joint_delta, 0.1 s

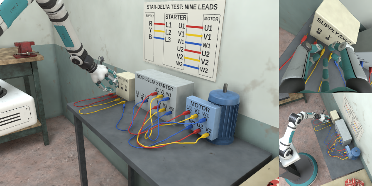R joints -30 51 93 92 -28 49, 722 244 92, 67 -16 -72, -43 -88 -21, 37, tips 0 -27 147, 25 -8 146, 16 22 147, -15 21 147, -25 -8 147. Torso joints 718. Base. Camera -56 -674 493, 69 63 -35, 68 -74 0

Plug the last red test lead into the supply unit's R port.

R486569409540491464500t500500500i500500500m500500499r500501500l500500500 B500500500
